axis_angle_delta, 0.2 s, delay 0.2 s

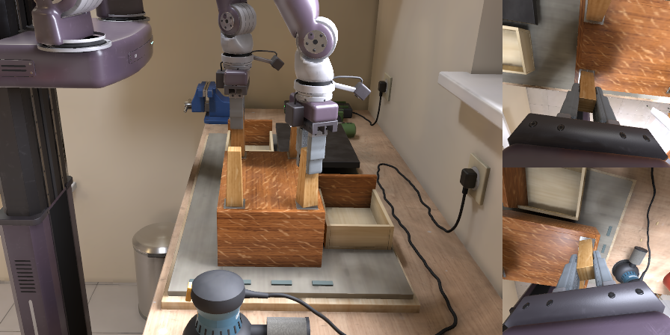R 494 -278 236, -1 0 -100, 37 -93 -1, 28. L 355 -30 234, 0 0 -100, -5 -100 0, 28. Base. Camera 390 -1136 589, 0 92 -39, 100 1 1

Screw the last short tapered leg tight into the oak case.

right position: 0.0 0.0 0.1; rotation: -0.02 -0.01 -1.00 23.4; gripper: 1.8
left position: 0.0 0.0 0.0; rotation: -0.02 -0.01 -1.00 23.4; gripper: 0.0
base: 0.0 0.0 0.0
